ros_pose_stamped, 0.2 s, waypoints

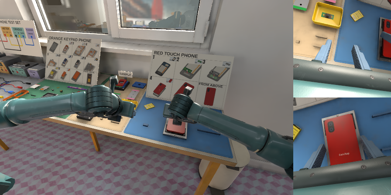R 579 26 754, 63 1 -77, 2 -100 0, 84. L 485 224 812, 67 1 -74, 1 -100 0, 50. Base. Head 17 35. Camera 114 26 1169, 78 24 -57, 29 -96 0
right_pose: {position: {x: 0.5795, y: 0.0258, z: 0.7540}, orientation: {x: -0.942, y: -0.007, z: -0.336, w: 0.005}}
right_gripper: {position: 0.0842}
left_pose: {position: {x: 0.4854, y: 0.2236, z: 0.8123}, orientation: {x: -0.933, y: -0.005, z: -0.359, w: 0.001}}
left_gripper: {position: 0.0501}
base: {forward: 0.0000, left: 0.0000, turn_left: 0.000}
head: {pan: 0.299, tilt: 0.607}

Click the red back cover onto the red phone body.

right_pose: {position: {x: 0.5666, y: 0.0161, z: 0.7790}, orientation: {x: -0.942, y: -0.007, z: -0.336, w: 0.005}}
right_gripper: {position: 0.0848}
left_pose: {position: {x: 0.4853, y: 0.2235, z: 0.8118}, orientation: {x: -0.933, y: -0.005, z: -0.359, w: 0.001}}
base: {forward: 0.0001, left: -0.0002, turn_left: 0.000}
head: {pan: 0.298, tilt: 0.607}
